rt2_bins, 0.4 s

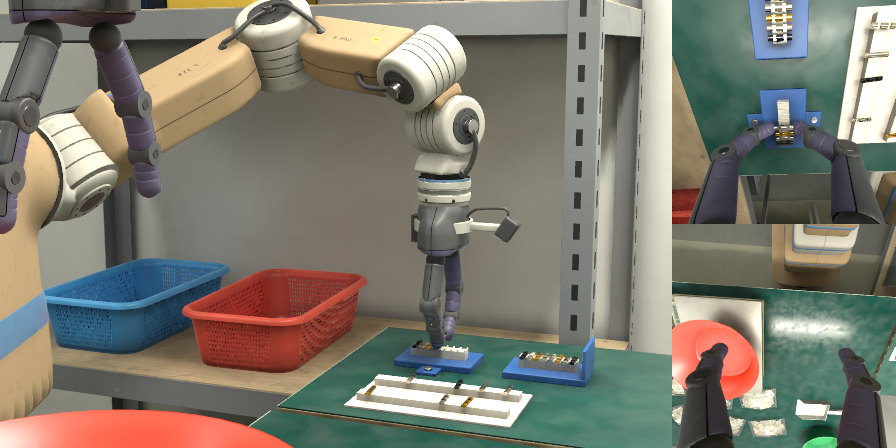R 379 -153 275, 0 0 -100, 0 100 0, 126, tips 0 -74 146, 0 74 147. L 431 455 38, 0 0 -100, -3 -100 0, 20, tips 0 19 146, 0 -18 146. Base. Camera 741 -669 355, -36 92 -16, 93 36 -1

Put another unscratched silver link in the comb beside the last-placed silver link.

0 128 128 128 128 128 128 0 128 128 128 128 128 128 128 128 121 128 128 128 244 128 128 128 128 128 128 128 128 128
